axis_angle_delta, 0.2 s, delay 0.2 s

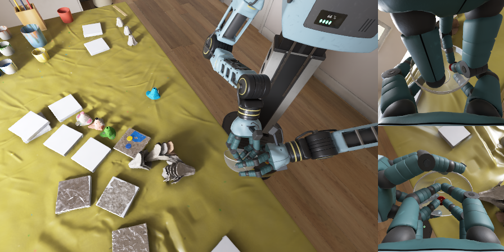R 472 -176 866, 57 13 -81, 30 -95 5, 0, tips 19 -6 130, 19 7 130, -19 10 131, -19 -10 131. L 485 -171 858, 31 -85 -42, -76 5 -65, 92, tips 18 55 132, 19 -54 132, -19 -34 132, -19 34 132. Camera 754 -287 1426, -52 -11 -84, -26 96 3

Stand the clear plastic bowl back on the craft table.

right position: -2.0 -0.5 2.8; thumb: 0.0 0.0 -0.1; index: 0.0 -0.2 -0.1; middle: 0.0 -0.6 -0.3; ring: 0.0 0.5 -0.2
left position: 0.0 0.0 0.0; rotation: 0.76 0.44 0.48 0.1; gripper: 7.8; thumb: 0.0 -1.0 0.2; index: 0.1 1.6 0.2; middle: 0.1 1.4 -0.2; ring: 0.1 -1.4 -0.2
